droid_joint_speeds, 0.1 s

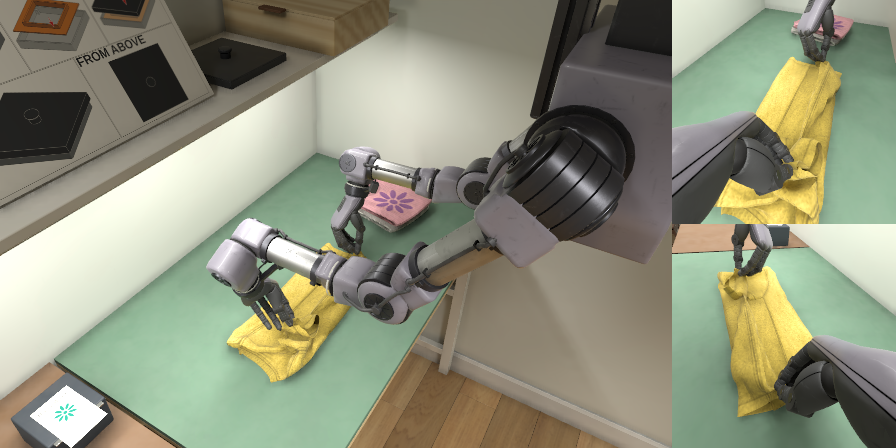R joints 27 -5 62 21 -89 -36, 488 -147 49, -50 1 -86, 62 70 -35, 0, tips 15 50 120, 21 55 125, 5 56 125, -11 50 122, -29 51 110. L joints 30 -4 59 22 -95 -33, 486 164 67, -59 0 -81, -58 70 42, 0, tips 15 -45 122, 21 -57 126, 5 -55 125, -11 -50 122, -29 -51 109. Torso joints 644. Base. Camera -2 786 938, 41 -68 -61, -85 -52 1

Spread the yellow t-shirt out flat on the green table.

[0.16, 0.01, -0.34, -0.02, 0.06, 0.02, 1.00, 0.000, 0.000, 0.000, 0.000, 0.000, 0.000, 0.000, 0.000, 0.000, 0.000, 0.000, 0.000, 0.000, 0.000, 0.000, 0.27, 0.01, -0.61, 0.04, 0.15, -0.05, 1.00, 0.000, 0.000, 0.000, 0.000, 0.000, 0.000, 0.000, 0.000, 0.000, 0.000, 0.000, 0.000, 0.000, 0.000, 0.000, 0.000, 0.000, 0.000, 0.00]
